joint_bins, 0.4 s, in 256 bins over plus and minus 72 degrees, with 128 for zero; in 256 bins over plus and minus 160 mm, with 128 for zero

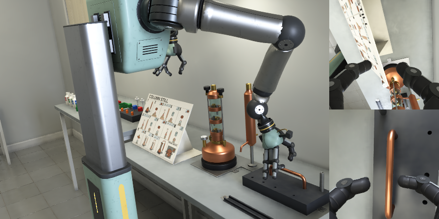R joints 72 43 -125 99 -55 -44 -35, 442 -355 109, 24 -36 -90, -97 -9 -22, 35, tips 0 -27 129, 23 103 129, 0 25 131, -23 103 129. L joints 119 61 -123 120 -76 8 -53, 445 325 402, 0 -1 -100, 94 -33 1, 35, tips 0 27 144, 23 -102 129, 0 -26 146, -23 -98 133. Torso joints 919. Base. Camera -519 -1119 674, 50 83 -26, 83 -54 -11

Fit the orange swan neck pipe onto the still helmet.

120 126 131 119 135 127 121 52 128 130 128 128 128 128 128 127 128 128 128 128 128 128 128 128 128 128 128 71 128 128 128 128 128 128 128 128 128 128 128 128 128 128 128 128
